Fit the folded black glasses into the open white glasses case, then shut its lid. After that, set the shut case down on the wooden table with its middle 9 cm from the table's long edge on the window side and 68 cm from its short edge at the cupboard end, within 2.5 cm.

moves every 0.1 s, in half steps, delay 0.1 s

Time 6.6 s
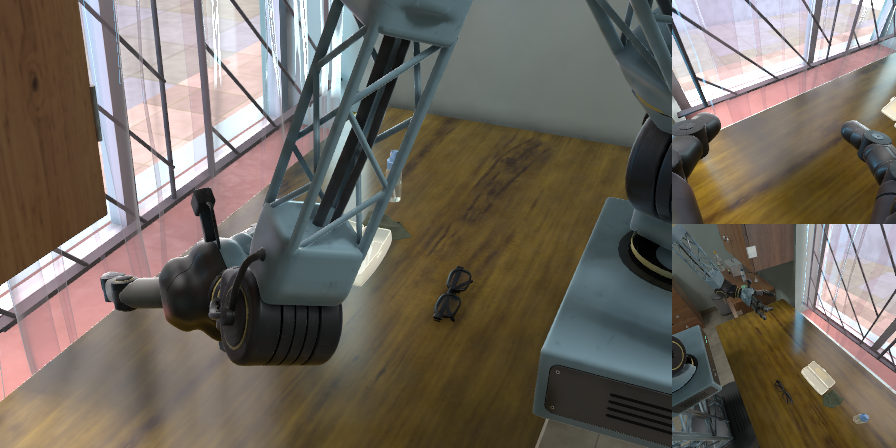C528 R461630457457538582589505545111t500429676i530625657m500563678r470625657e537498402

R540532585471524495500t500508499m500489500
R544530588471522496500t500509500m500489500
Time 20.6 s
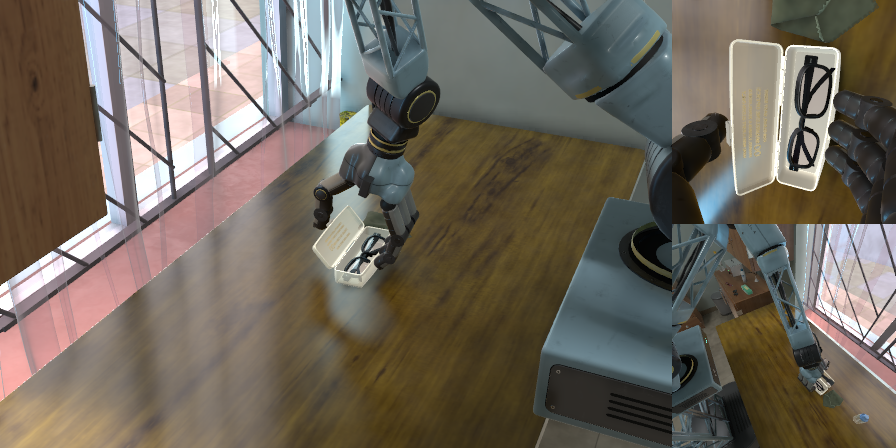C528 R512675559473594520589532468093t500437676i530552678m500553678r470554678e512514483

Rt500504500i500499500m500499500
R500500500t500504500
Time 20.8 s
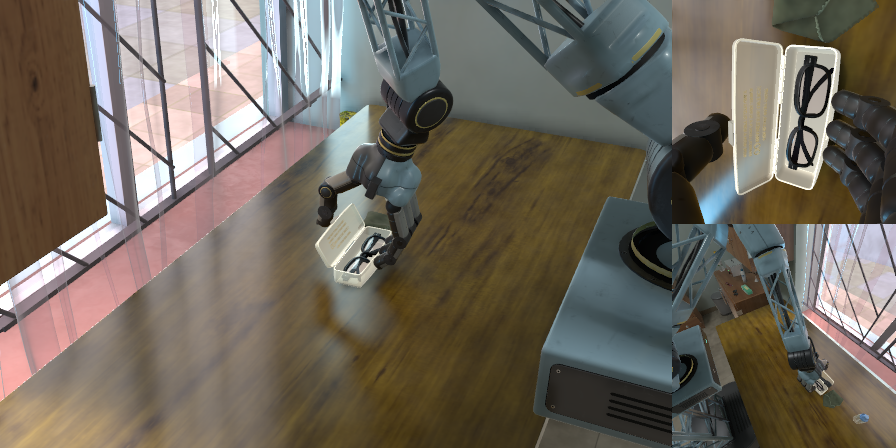C528 R512674559471594520588534468090t500439676i530551678m500551678r470553678e512514484

Ri500497500m500497500r500497500
Ri500501500m500501500r500499500
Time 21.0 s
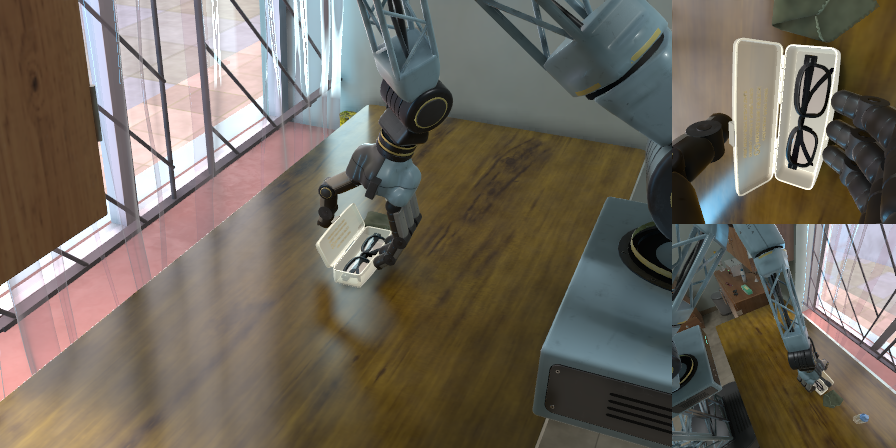C528 R513674559471594520588534468087t500441676i530551678m500551678r470552678e512513484

R502500500500498502500t500504500i500496500m500496500r500496500
R506500497503498508500t500509500i500493500m500493500r500493500
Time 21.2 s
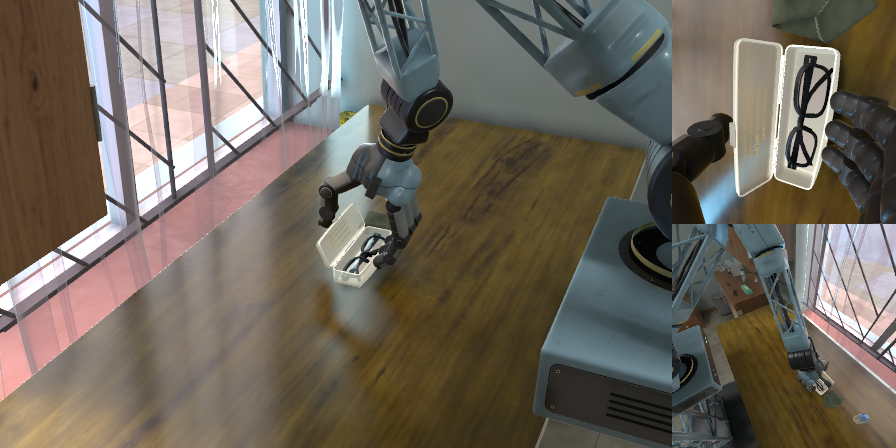C528 R513674559471594520589534469086t500442676i530550678m500550678r470551678e512514484

R511498494504498515500t500514499i500490499m500490499r500491499
R515500494504498515500t500515499i500490499m500490499r500490499
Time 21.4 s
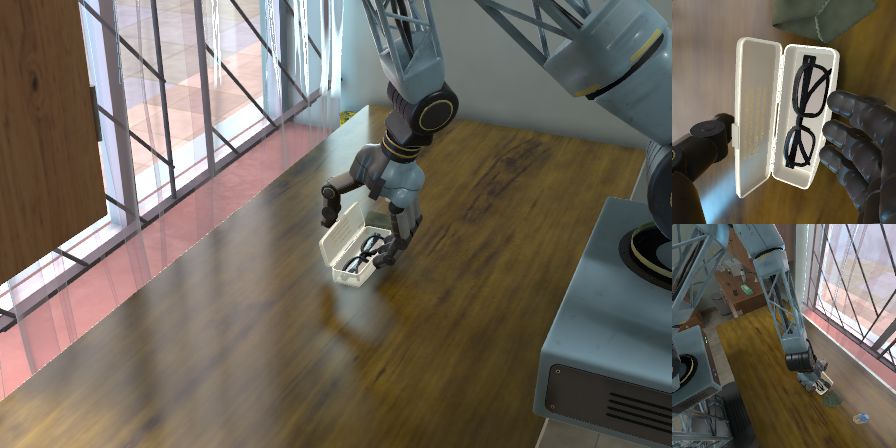C528 R514674558466592522587539470073t500448676i530544678m500545678r470546678e512514485

R517502495506500513500t500514498i500490499m500490499r500490499
R517504495504500510500t500513498i500490499m500490499r500489499
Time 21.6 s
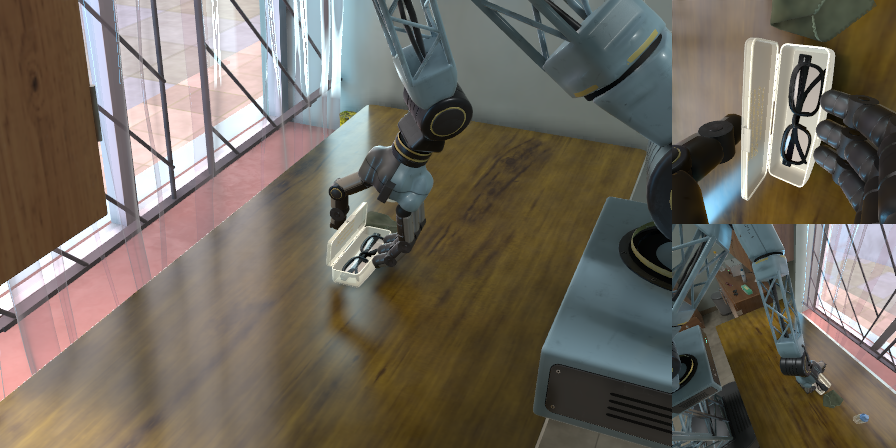C528 R515674558461589524585544471059t500457675i530538677m500539677r470540677e511516486

R517506495503500506500t500511498i500490499m500490499r500490499
R510506498t500499501i500501501m500501501r500501501
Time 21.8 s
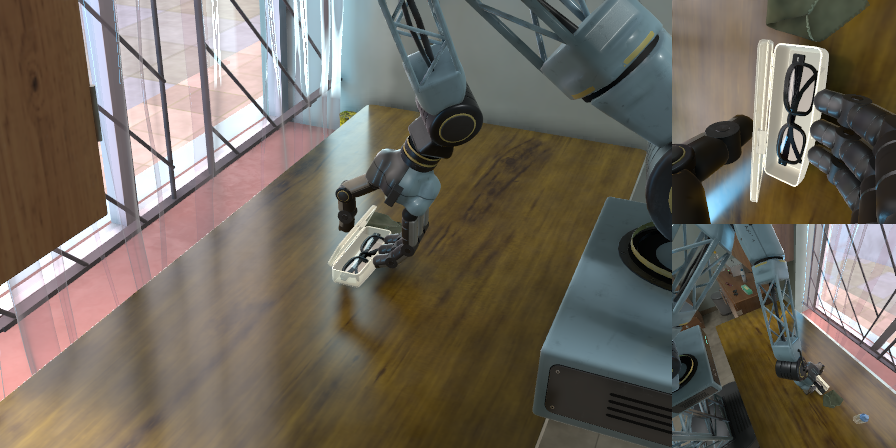C528 R517675558459588524584547471046t500464674i530532677m500532677r470533676e510517487

R502502498t500499502i500502502m500502502r500501502
Rt500501501i500501501m500501501r500501501
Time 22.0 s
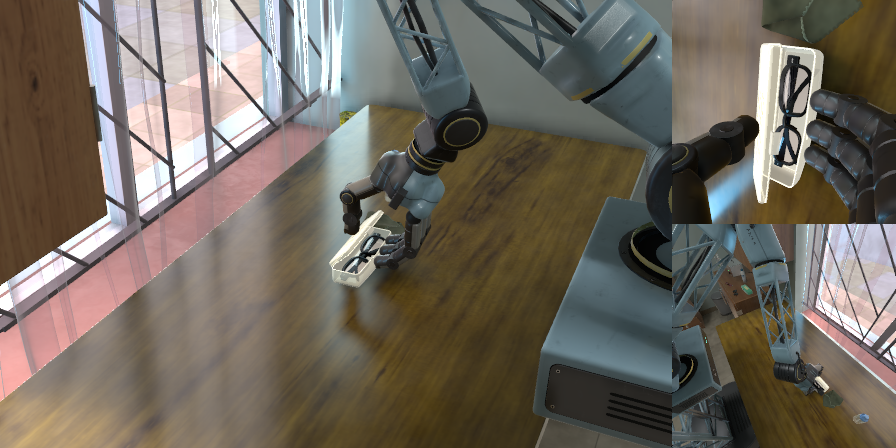C528 R517675557459588525584547471049t500462675i530534678m500534678r470535678e510518487

Rt500499501i500501500m500501500r500500501
Rt500500501i500501500
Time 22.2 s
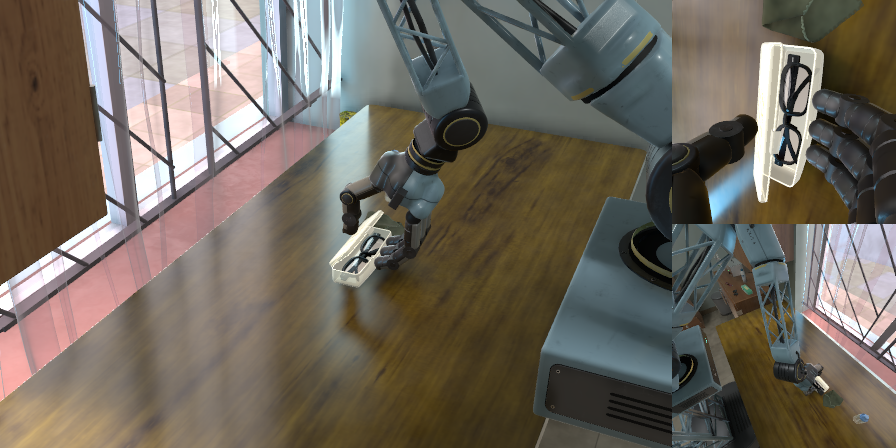C528 R517675557459588525584547471048t500463675i530534678m500534678r470535678e510518487

R506500499500502498500t500497501i500504500m500504500r500503500
R517496493497504496500t500494500i500507500m500507500r500506500
R528496487494504491500t500491500i500510500m500510500r500509500
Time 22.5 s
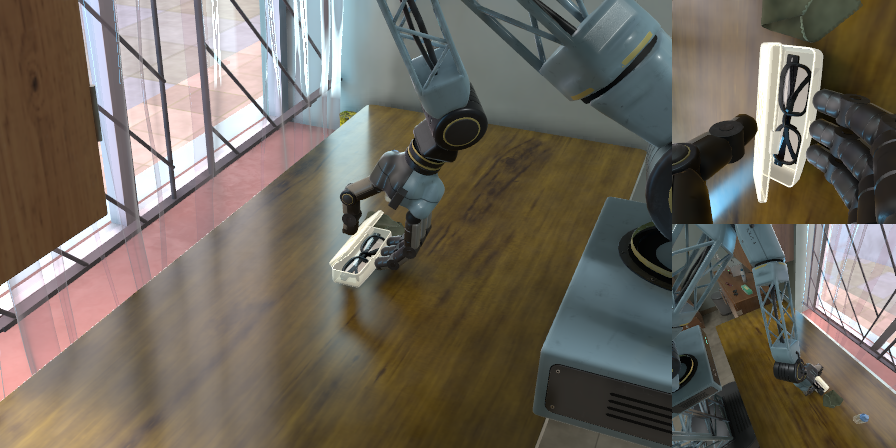C528 R518675557460588525584546470052t500461676i530536678m500536678r470536678e511517487

R538500486493504483500t500492500i500508500r500508500
R538504484490504475500
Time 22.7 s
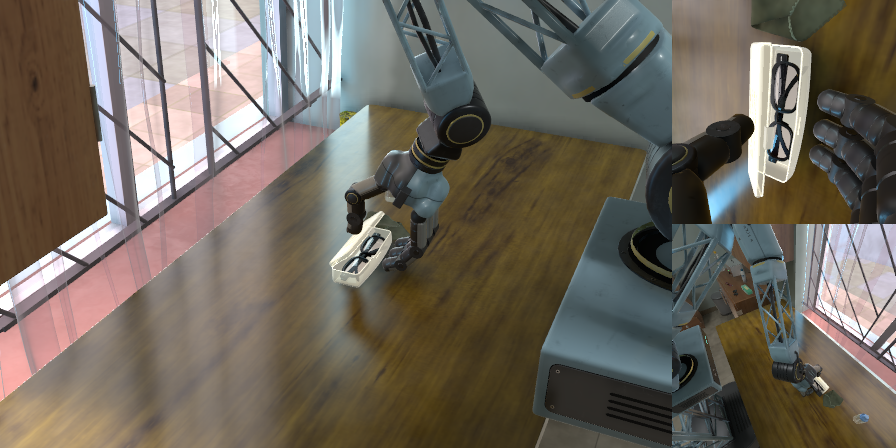C528 R522675555464591523585542468063t500456676i530542678m500542678r470542678e512515486

R528506485487504472500t500497500
R519506491487502472500
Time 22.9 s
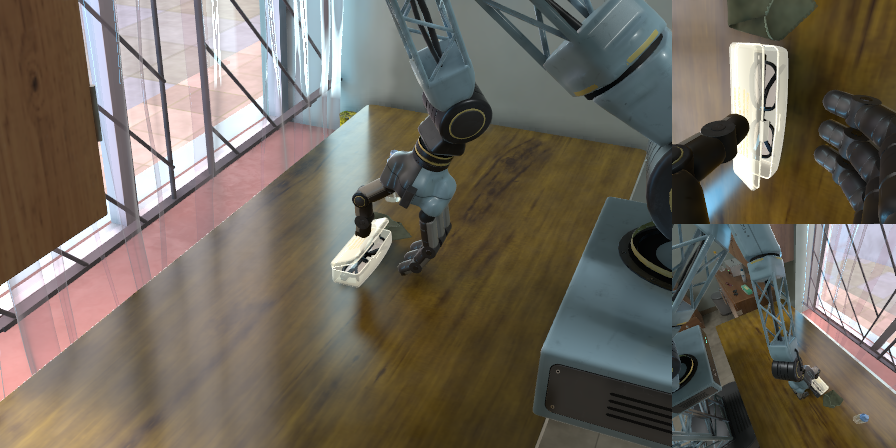C528 R526675553474594520588532465068t500453676i530545678m500545678r470545678e514512485

R510510496490502475500
R502510502493502483500
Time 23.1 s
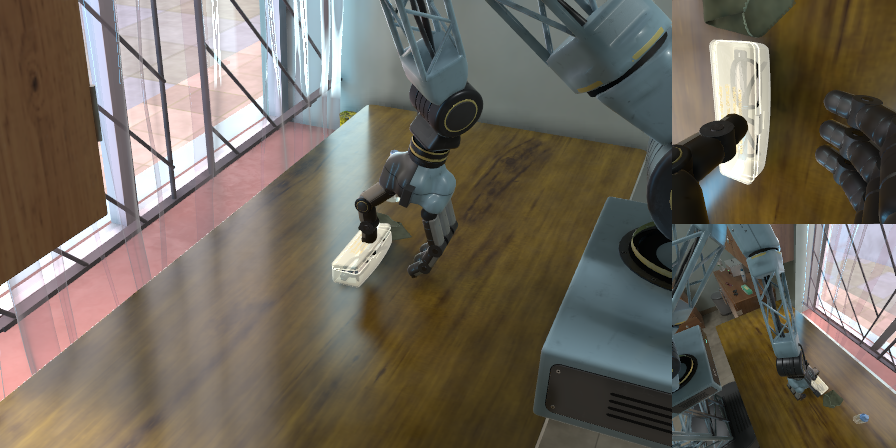C528 R528676553483597516591522463069t500453676i530545678m500545678r470545678e515511485

R500508502496500490500
hold
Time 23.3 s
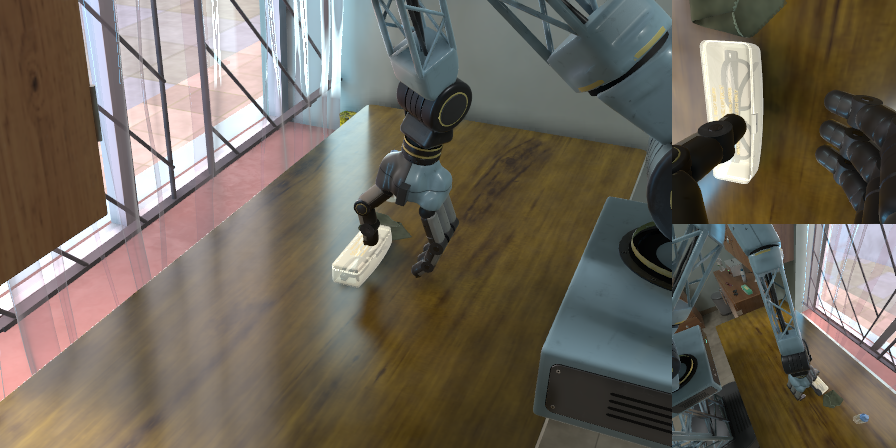C528 R529676553487598514591518463071t500451676i530545678m500545678r470545678e515511484

hold
R492498503503502493500
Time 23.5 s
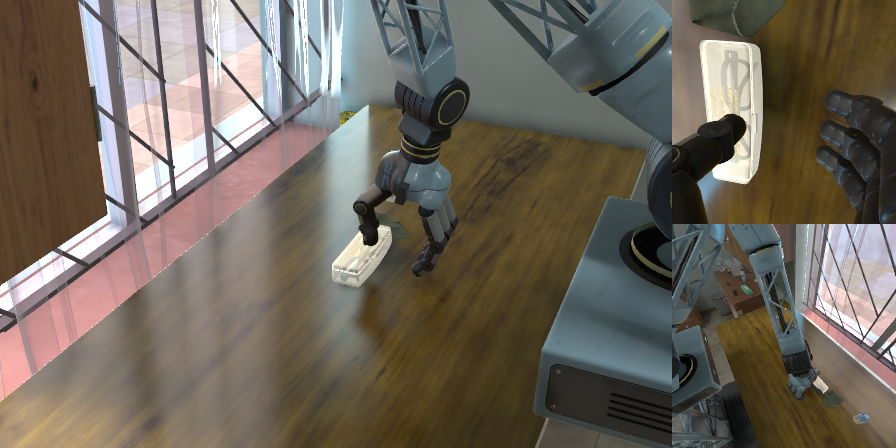C528 R529676553487598514591518463070t500451675i530545678m500545678r470545678e515511484

R483486507506502489500t500501501
R461484512514500484500
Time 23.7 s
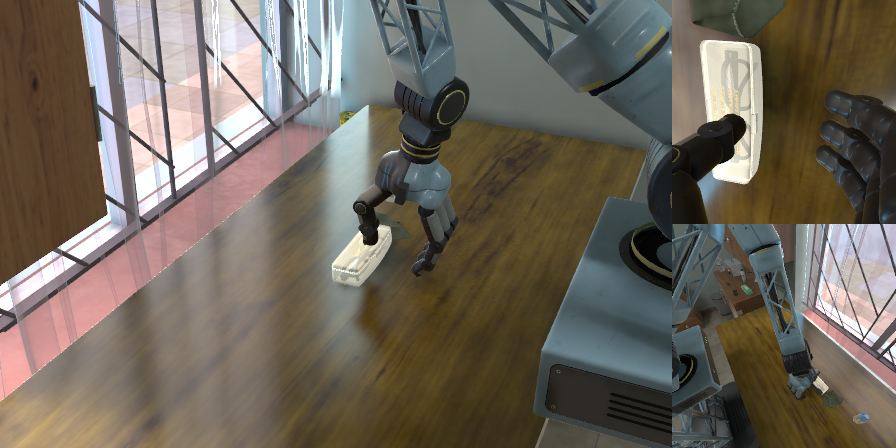C528 R528675553489598516591516463070t500452676i530545678m500545678r470545678e514511481

R444490517521500480500
R440504520521502478500
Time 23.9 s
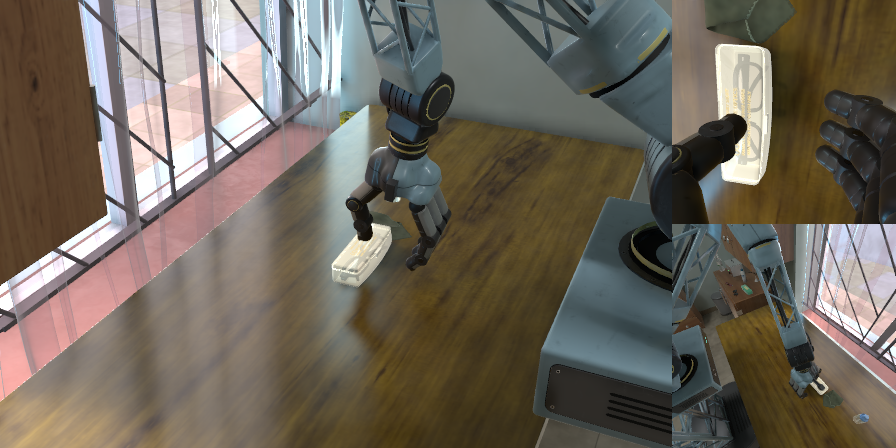C528 R523674555495598521592513464070t500452676i530545678m500545678r470545678e510512473

R450514514519504477500
R469526507513504480500
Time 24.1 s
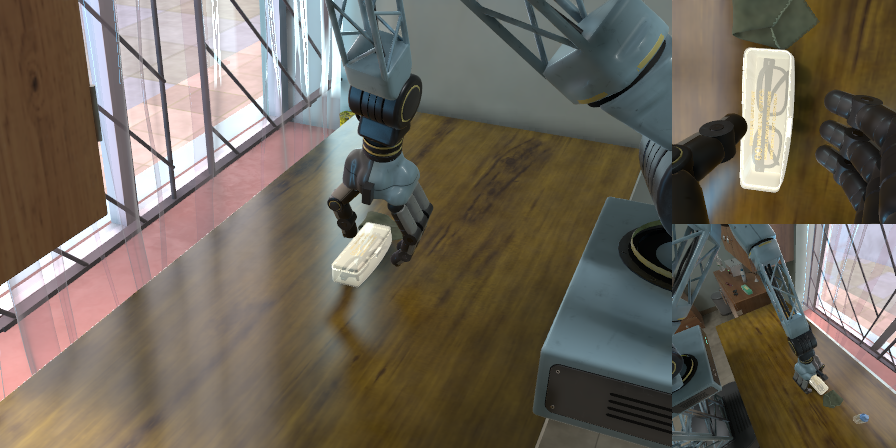C528 R517674557503596528593508464070t500452676i530545678m500545678r470545678e501521463

R486530500506504485500t500500499
R498520502
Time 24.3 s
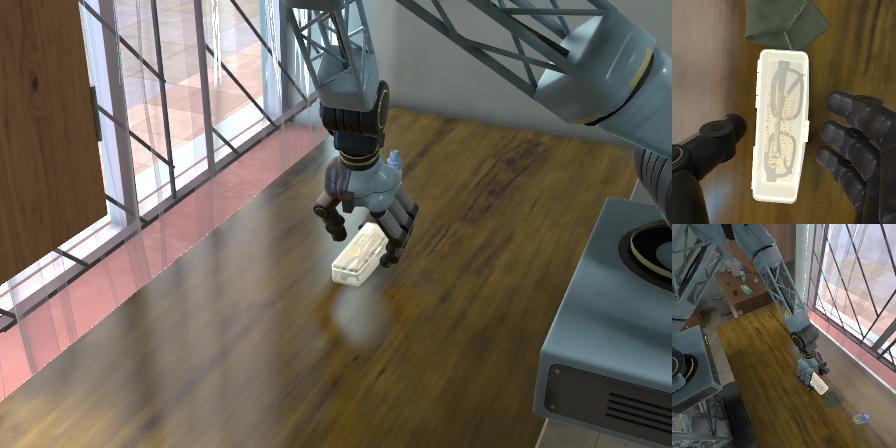C528 R514678557511594531593502462070t500452676i530545678m500545678r470545678e494530457

R498508500502500498500
hold
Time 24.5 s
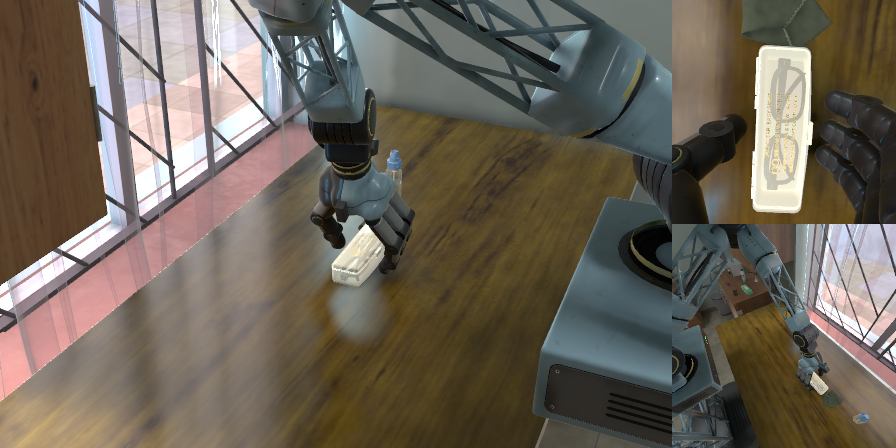C528 R514679558513594531592500461069t500453676i530545678m500545678r470545678e493531456

hold
Rt500502500i500498500m500498500r500498500
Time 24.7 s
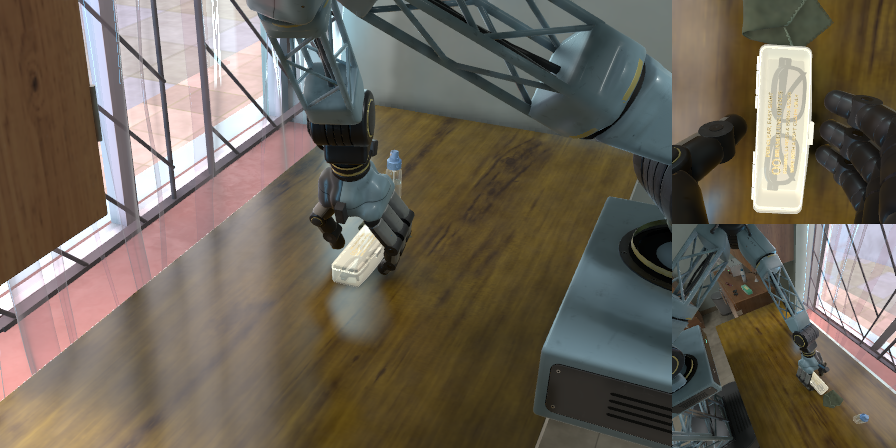C528 R514679558513594532592500462069t500452676i530545678m500545678r470545678e493531456

Rt500505500i500495500m500495500r500495500
Rt500509500i500492500m500492500r500491500
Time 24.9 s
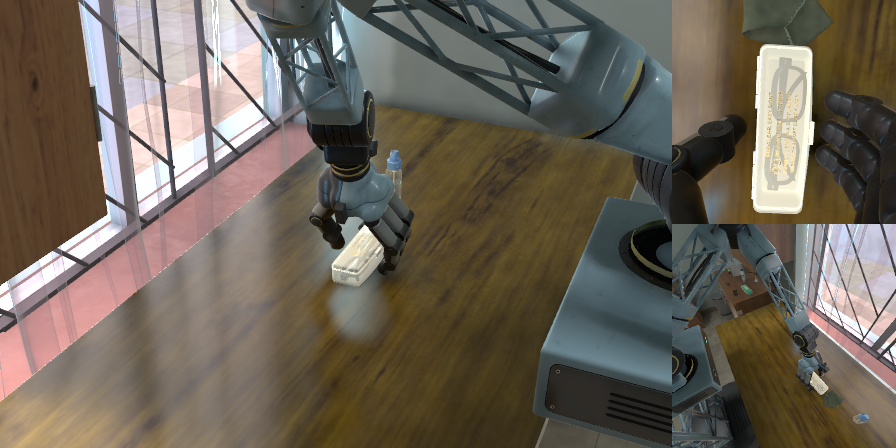C528 R514679558513594532592500462068t500453676i530544678m500544678r470544678e493531456

Rt500511500i500490500m500490500r500489500
Rt500512500i500489500m500489500r500489500
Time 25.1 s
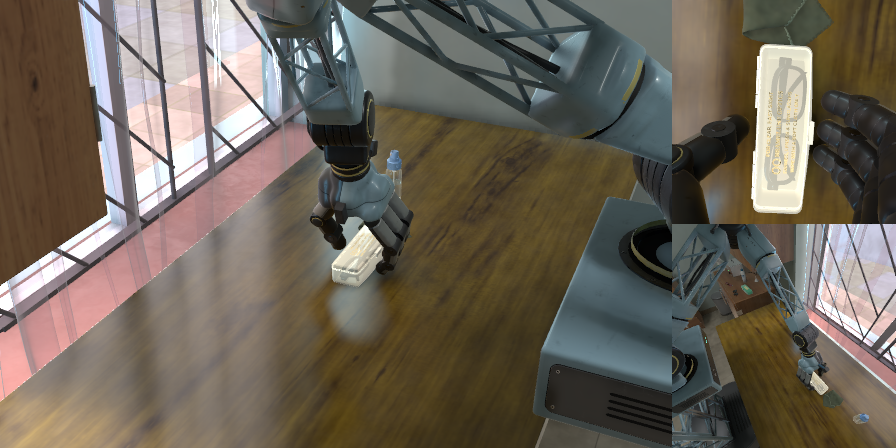C528 R514679558513594532592500462058t500458676i530539678m500539678r470539678e493531456

Rt500502500i500499500m500499500r500498500
Rt500506499i500499500m500498500r500497499
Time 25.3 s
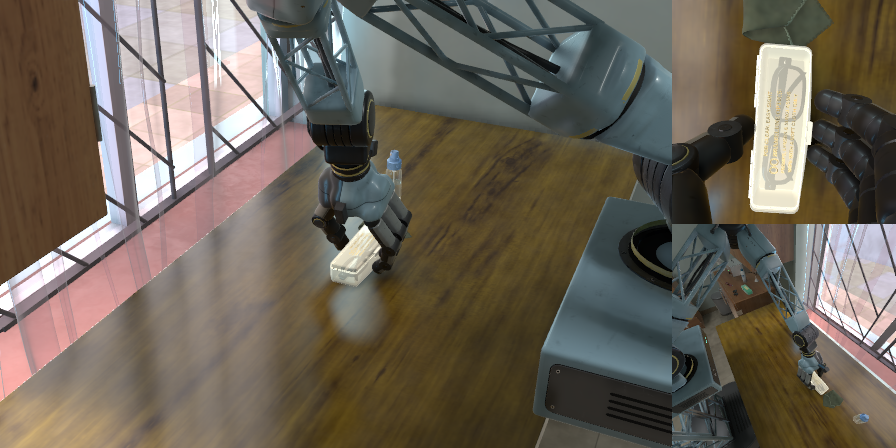C528 R514679558513594532592500462051t500462676i530533678m500535678r470535679e493531456

Rt500512497i500498499m500495499r500494498
R502496500t500514496i500495498m500493498r500493498
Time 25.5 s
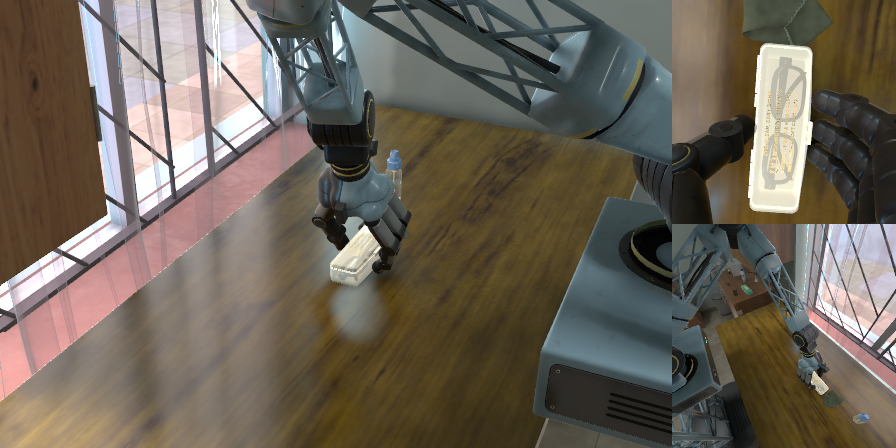C528 R514679558513594532592500462051t500462676i530534678m500536678r470535678e493531456

R500478500t500515497i500493499m500490498r500490498
R496460501t500514497i500495499m500489498
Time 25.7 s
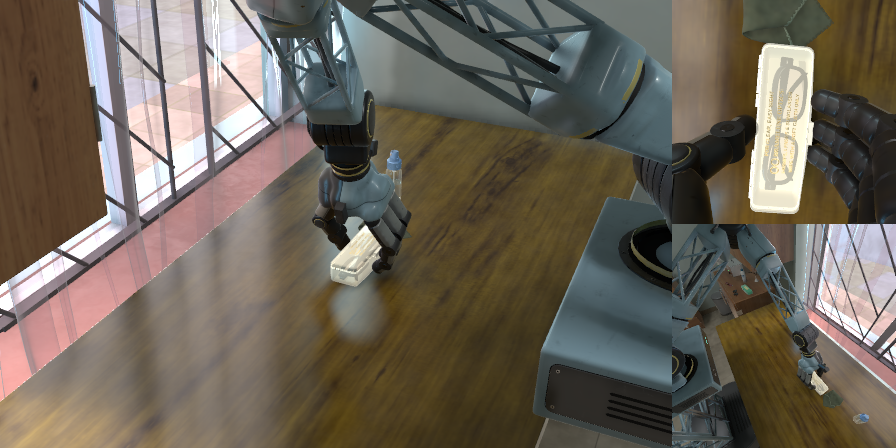C528 R515679558513594532592500462049t500464675i530532677m500536678r470535678e494530455

R478448500
R455448499
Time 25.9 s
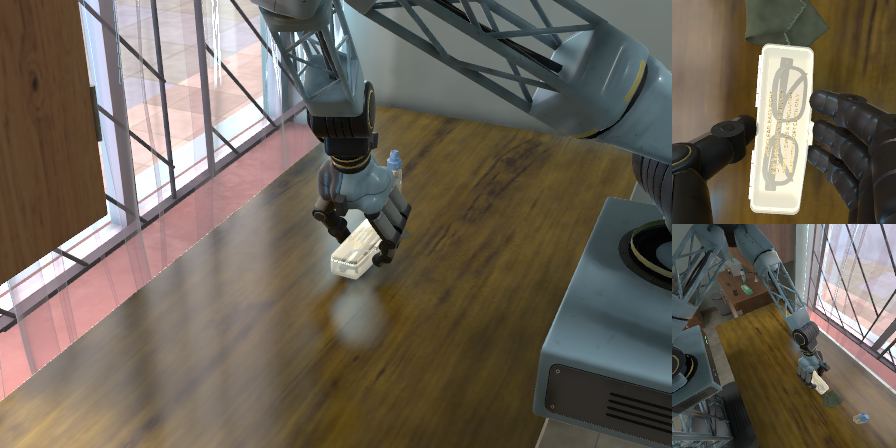C528 R514673558513594532592500462049t500464676i530531677m500536678r470535678e494529451

R429466497
R409488498
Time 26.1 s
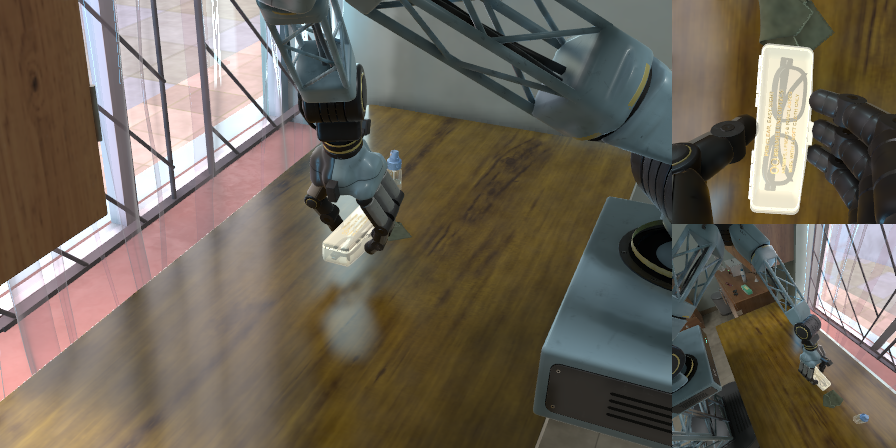C528 R508668557513594532592501462049t500464676i530531677m500536678r470535678e493531444

R399500500
R396502498
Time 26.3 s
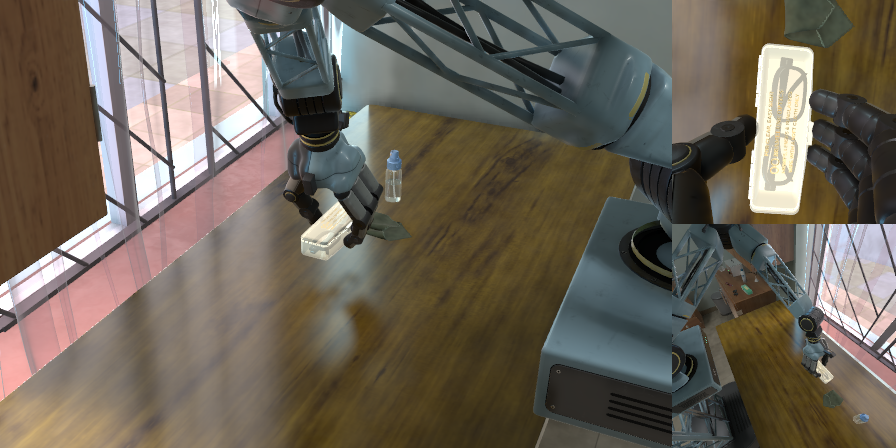C528 R497667557513594532592500462049t500464676i530531677m500536678r470535678e490537440

R398500498
R398502498
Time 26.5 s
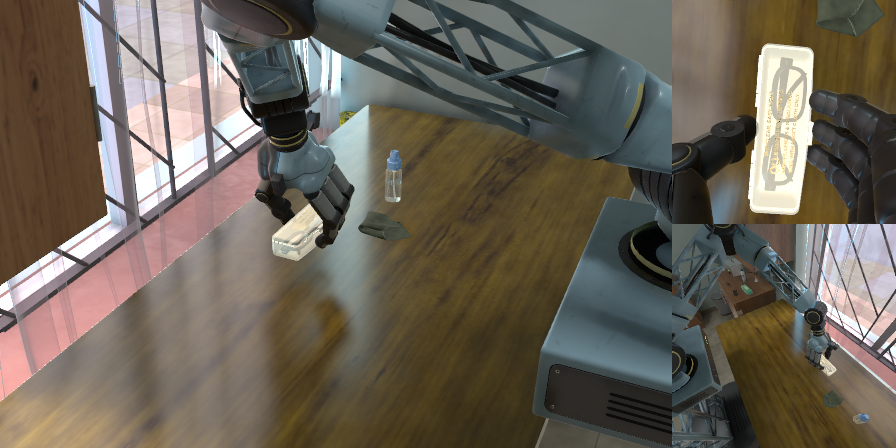C528 R486667557514594532592500461049t500464676i530531677m500536678r470535678e488543437

R400502498
R404504497
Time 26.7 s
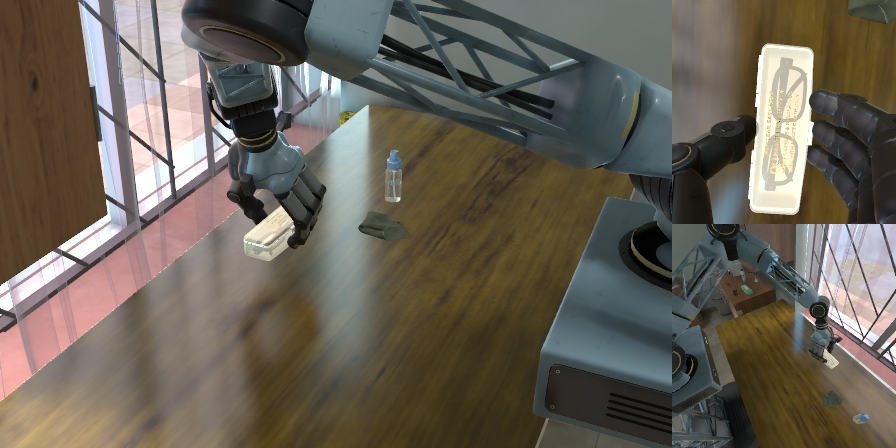C528 R475668557514594532592499461049t500464676i530531677m500536678r470535678e485549435

R419516499
R439530500
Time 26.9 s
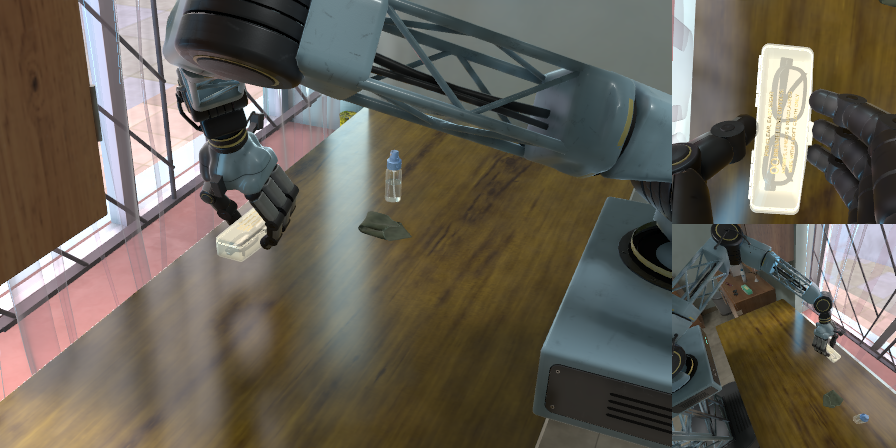C528 R465668557514594532592499461049t500464676i530531677m500536678r470535678e483554435

R467542499
R490544500
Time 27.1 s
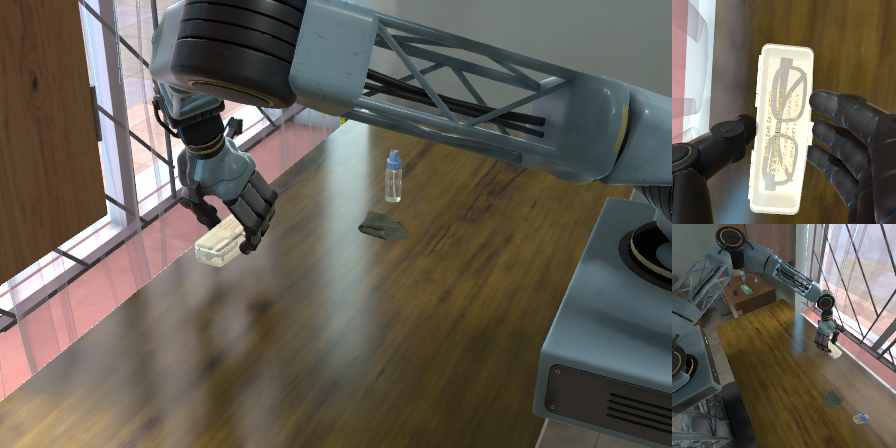C528 R459672557514594532592499461049t500464676i530531677m500536678r470535678e482558436

R500536502
R502528500
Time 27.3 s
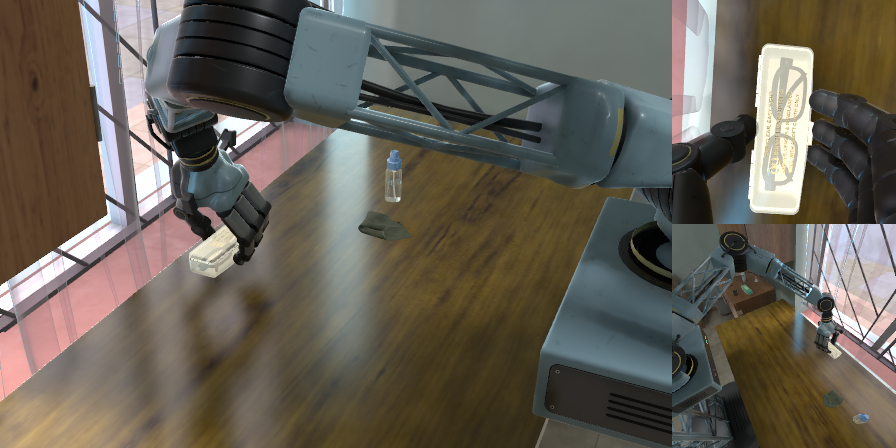C528 R458677557514594532592499461049t500464676i530531677m500536678r470535678e481560437

R502514500
hold
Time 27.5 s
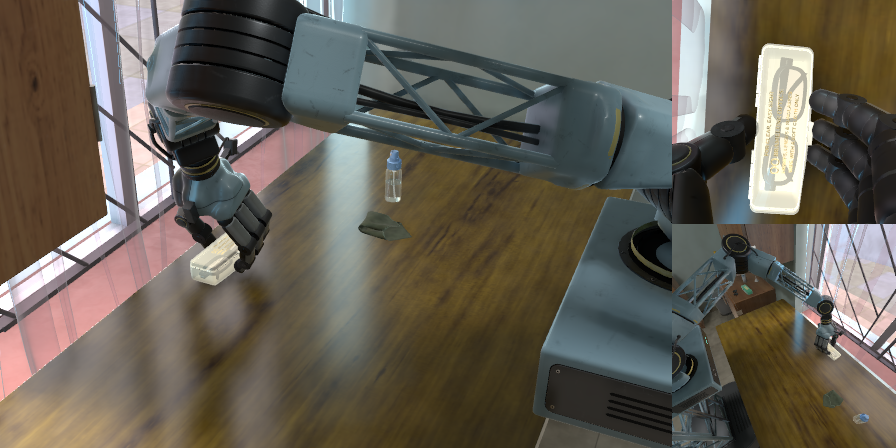C528 R459680557514594532592500462049t500464676i530531677m500536678r470535678e481561437

hold
Rt500511498i500498500m500492499r500493499
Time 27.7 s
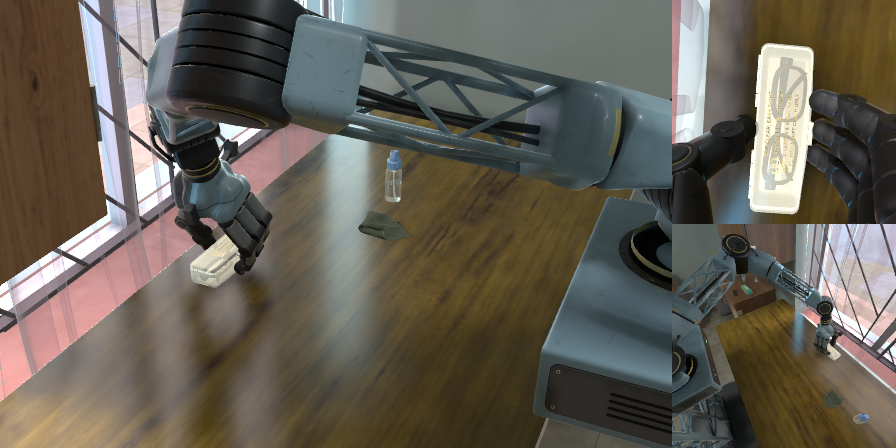C528 R459680557513594532592500462049t500463676i530531677m500536678r470535678e481561437

R500500500t500504499i500499500m500497499r500497499
R500498500t500499500i500501500m500501500r500501500
hold
R500496500i500501500m500501500r500501500
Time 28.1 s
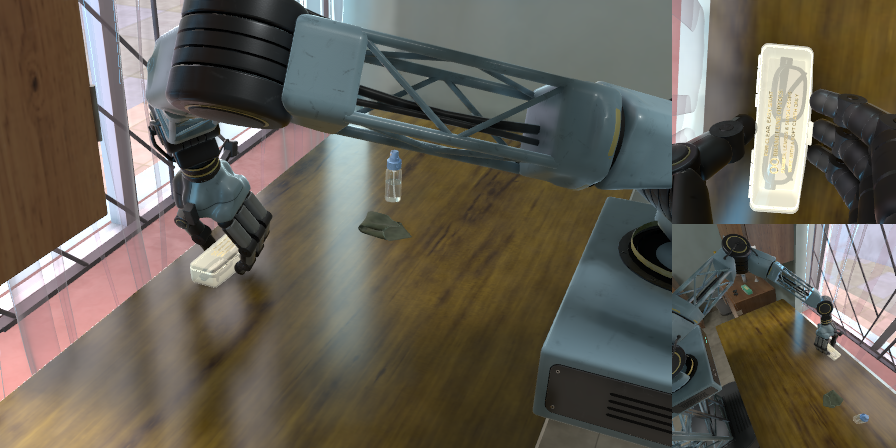C528 R458679557513594532592500462052t500462676i530532677m500537678r470536678e481561437

R500492500t500499500i500501500m500501500r500501500
R500474500t500497500i500503500m500503500r500503500
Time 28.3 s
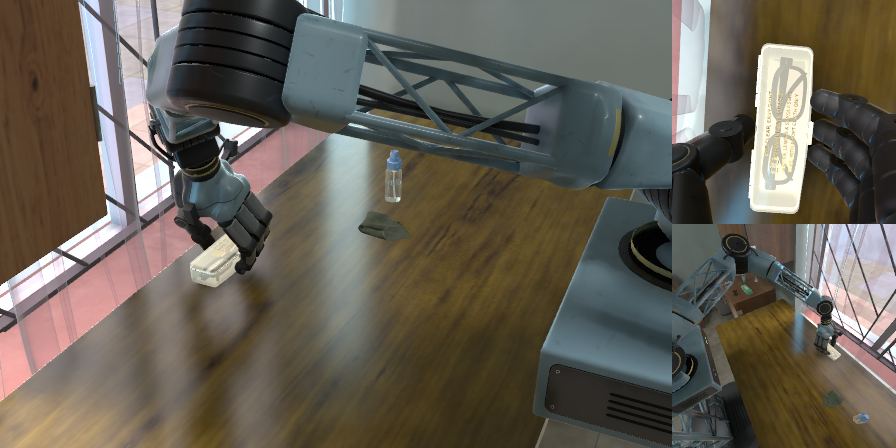C528 R458679557513594532592500462053t500461676i530532677m500538678r470537678e481560437

R502452500t500493500i500509501m500507500r500507500
R508430497t500492500i500511501m500507500r500507500
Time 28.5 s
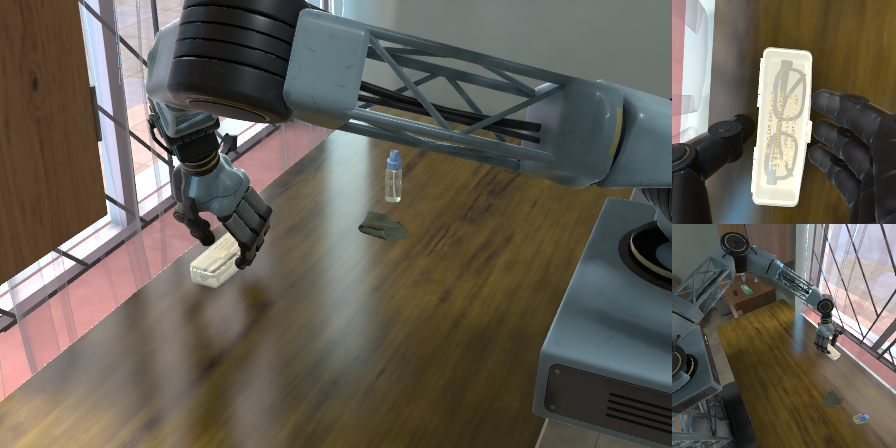C528 R459674557513594532592500462058t500459676i530535677m500540678r470539678e482557436

R515418490t500494500
R527416479m500502500
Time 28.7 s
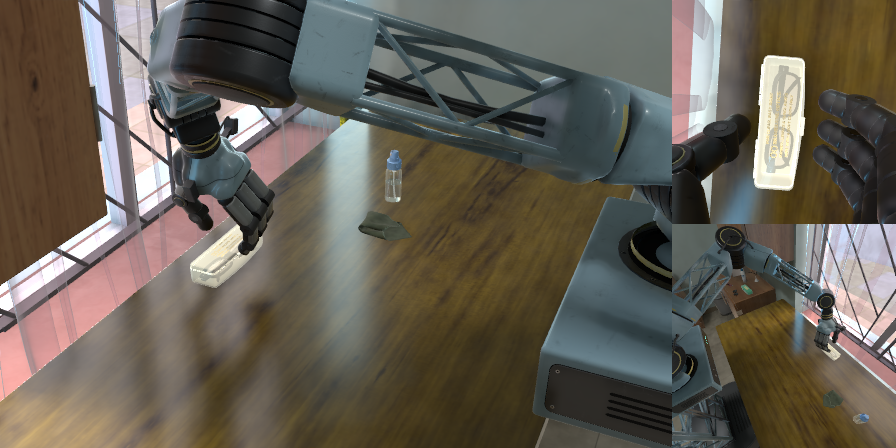C528 R460665556513594532592500462066t500455676i530542678m500544678r470543678e484551434

R538426472i500502500
R536444474
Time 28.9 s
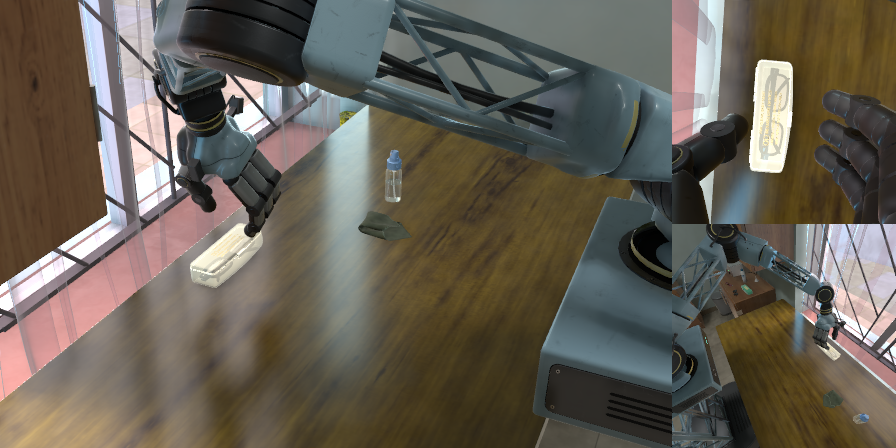C528 R464656552513594532592501462068t500454676i530544678m500545678r470544678e488545429

R525462482
R513482490
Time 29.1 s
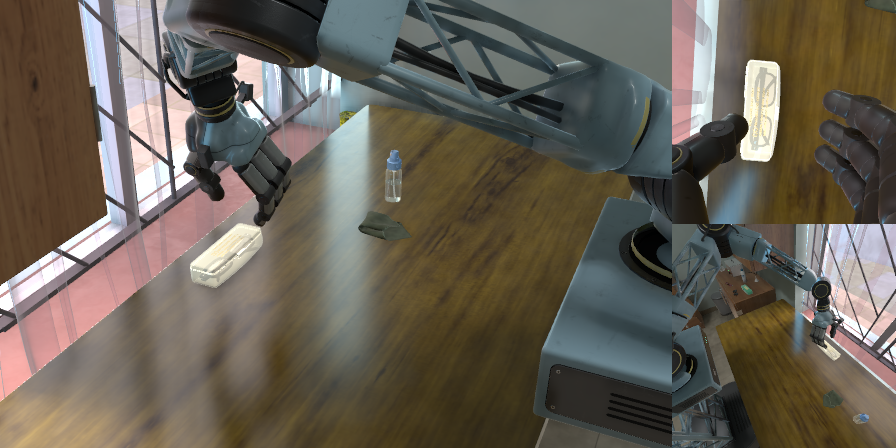C528 R467652550512594532592501462068t500454676i530544678m500545678r470544678e490541427

hold
hold
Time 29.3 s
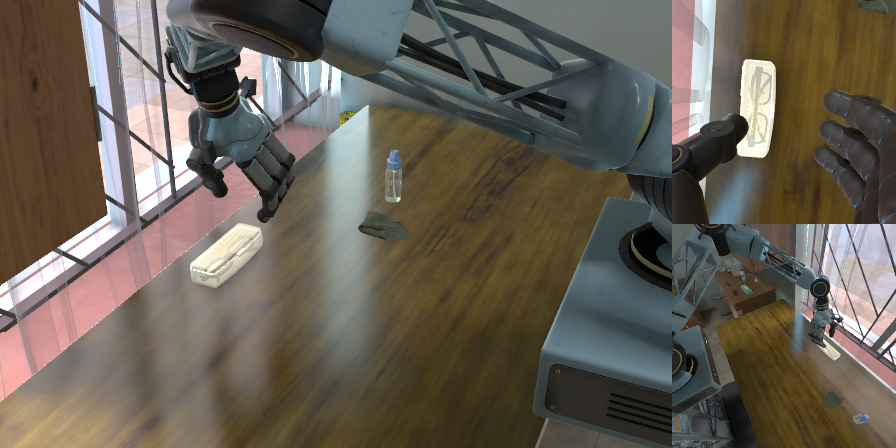C528 R468651550513594532592500462068t500453676i530544678m500545678r470544678e490540426

hold
hold
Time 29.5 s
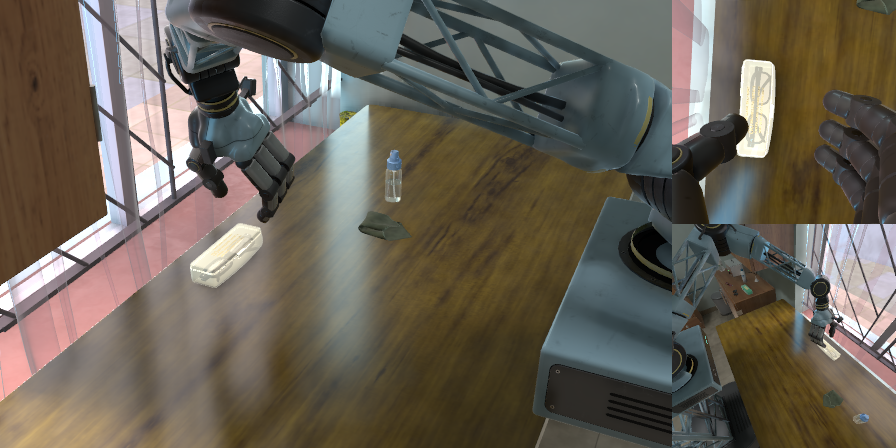C528 R467651550513594532592500462068t500453676i530544678m500545678r470544678e490541426

hold
hold
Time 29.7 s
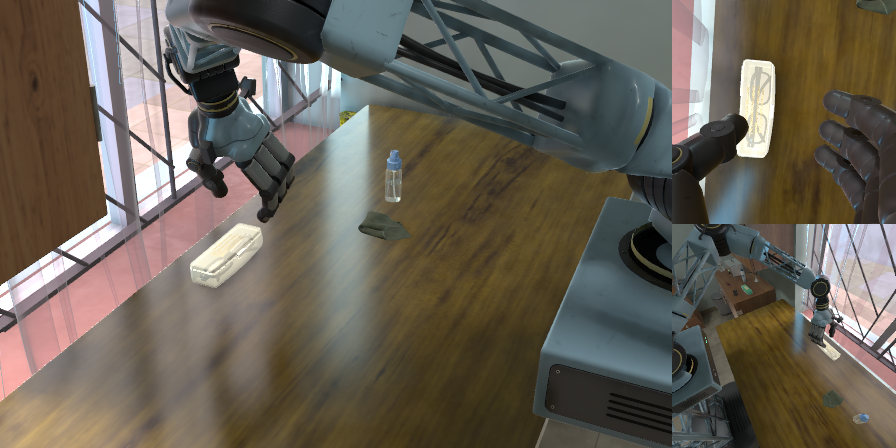C528 R467651550513594532592500462068t500453676i530544678m500545678r470544678e490541426

hold
hold
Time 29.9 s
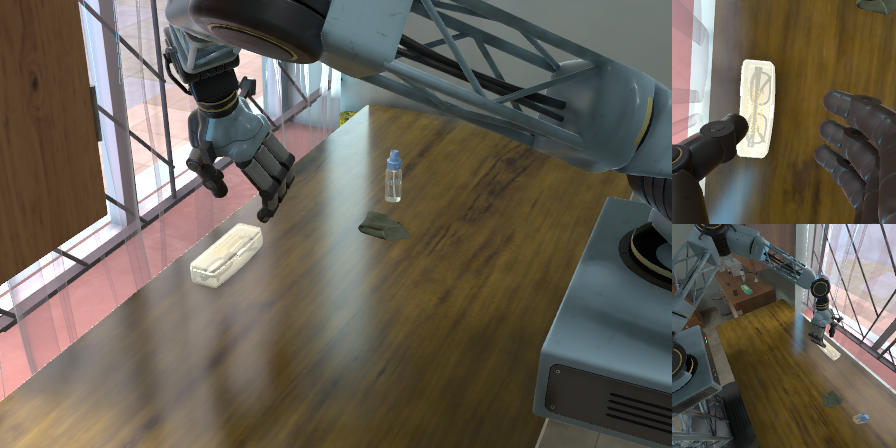C528 R467651550513594532592500462068t500453676i530544678m500545678r470544678e490541426

hold
hold
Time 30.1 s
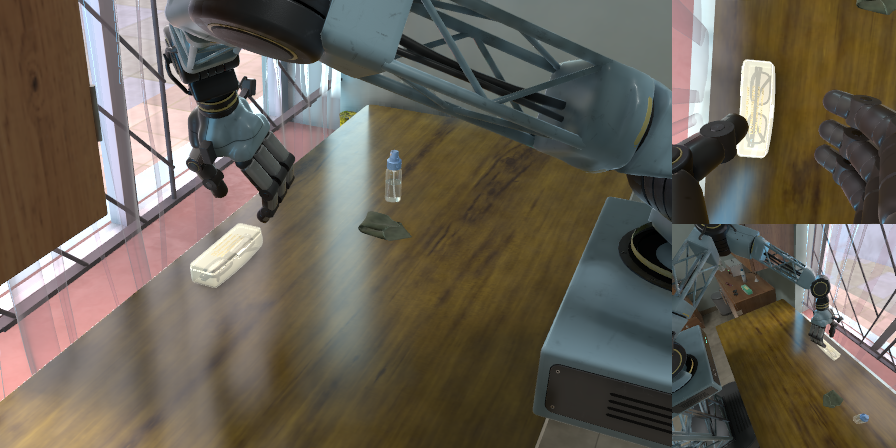C528 R467651550513594532592500462068t500453676i530544678m500545678r470544678e490541426

done
